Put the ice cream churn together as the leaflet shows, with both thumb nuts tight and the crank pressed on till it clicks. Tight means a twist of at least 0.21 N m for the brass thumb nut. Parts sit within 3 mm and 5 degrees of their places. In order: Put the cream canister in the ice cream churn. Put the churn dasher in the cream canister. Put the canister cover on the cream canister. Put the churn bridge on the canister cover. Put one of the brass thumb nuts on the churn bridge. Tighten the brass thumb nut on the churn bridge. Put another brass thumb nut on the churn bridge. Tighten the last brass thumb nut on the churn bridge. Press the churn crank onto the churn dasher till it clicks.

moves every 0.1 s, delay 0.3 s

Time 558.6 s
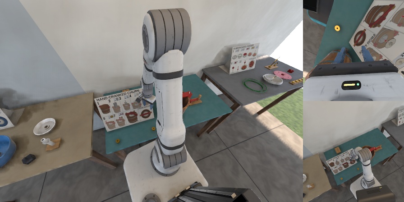C550 R493656369500600499418500557050e508520320

B499500500
B492500500
B481500500
B469500500
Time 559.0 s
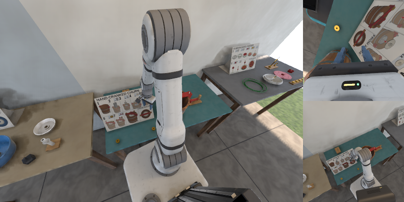C550 R493656369500600500418500557050e508520320

B460500500
B457500500
B459500500
B465500500
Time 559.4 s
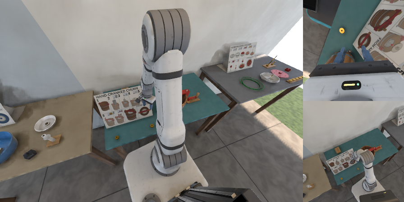C550 R493656369500600500418500557050e508520320

B476500500
B489500500
hold
hold
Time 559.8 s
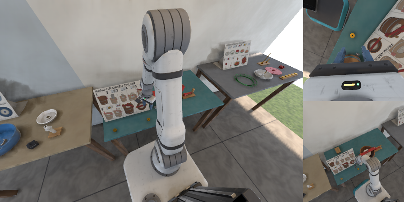C550 R493656369499600500418499557050e507520321

hold
hold
hold
hold
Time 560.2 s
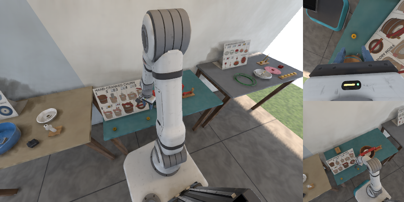C550 R493656369500600500418500557050e508520320

R500504500e500504500
R500510500e500510500
R500516500e500516499
R500521500e500520501
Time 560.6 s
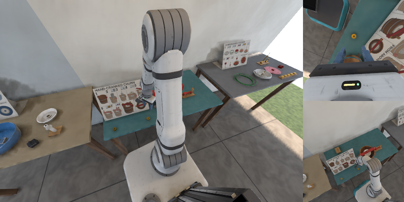C550 R493656369500600500418500557050e508520320

R500526500e499523505
R500524500e499522503
R500521500e500521500
R500521499e500521500
